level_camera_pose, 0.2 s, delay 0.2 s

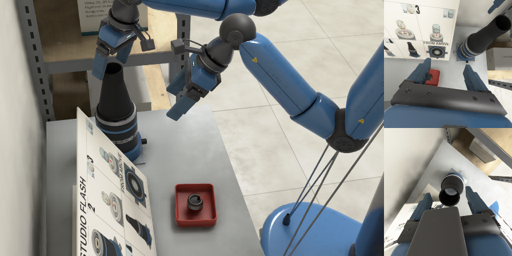R -174 738 1044, -28 96 8, 51 8 86, 84. L -15 742 915, -57 82 -2, -4 0 100, 80. Camera 1029, 2 67 74, 100 -3 0
R456684511472596508551508586084 L496686479443582498496500600080

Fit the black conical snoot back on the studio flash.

R469678515458591496546525585084 L496685479
